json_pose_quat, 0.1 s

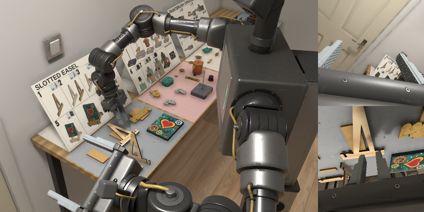R 500 -168 920, -37 16 -91, -39 -92 0, 20. L 463 457 1326, 90 -42 -7, -35 -83 43, 110. Base. Camera 276 853 1791, 6 -79 -61, -100 -9 3
{"right": {"position": [0.500, -0.168, 0.920], "rotation": [0.042, -0.959, 0.194, 0.203], "gripper": 0.020}, "left": {"position": [0.463, 0.457, 1.326], "rotation": [0.290, 0.731, 0.003, 0.617], "gripper": 0.110}, "base": [0.000, 0.000, 0.000]}

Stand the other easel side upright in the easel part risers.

{"right": {"position": [0.493, -0.166, 0.906]}}
